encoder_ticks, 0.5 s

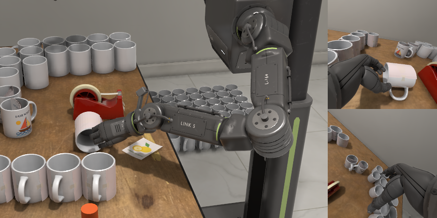R joints 137 47 -118 106 -88 69 -123, 535 -193 1153, 0 0 -100, 100 0 0, 81, tips 13 -10 103, 18 89 104, 3 90 105, -11 90 102, -24 88 86. L joints 29 67 -53 121 36 -27 96, 489 163 880, 14 -77 -62, -98 -20 4, 32, tips 13 -16 105, 18 -61 106, 3 -61 105, -10 -61 102, -23 -63 92. Torso joints 689. Camera 629 1444 1654, -20 -85 -48, -98 22 2
3612,2582,710,3250,1044,2833,645,81,13,-10,103,18,89,104,3,90,105,-11,90,102,-24,88,86,2383,2807,1443,3420,2463,1742,3135,32,13,-16,105,18,-61,106,3,-61,105,-10,-61,102,-23,-63,92,689

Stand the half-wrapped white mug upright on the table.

3612,2582,710,3249,1044,2833,645,81,13,-10,103,18,89,104,3,90,105,-11,90,102,-24,88,86,2344,2764,1452,3393,2404,1743,3150,30,13,-18,105,18,-61,106,3,-60,105,-10,-61,102,-23,-63,92,689
